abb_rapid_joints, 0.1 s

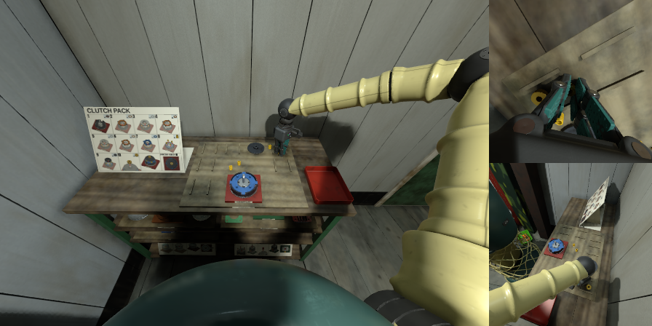R joints 122 40 42 101 -69 -62 7, 760 -255 840, 0 -1 -100, -63 78 -1, 12. Torso joints 544. Base. Head -5 45. Camera 131 -8 1395, 71 -7 -71, -9 -100 0
MoveAbsJ [122.2,39.8,41.6,101.5,-68.9,-61.6,6.9], vmax, fine, tool0;
g_MoveTo 11.8;
Set_torso [543.8];
Set_base [0.0,0.0,0.0];
Set_head [-5.4,44.8];

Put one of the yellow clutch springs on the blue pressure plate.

MoveAbsJ [123.7,39.5,41.6,103.7,-68.7,-61.6,8.8], vmax, fine, tool0;
g_MoveTo 8.5;
Set_base [0.1,0.0,0.0];
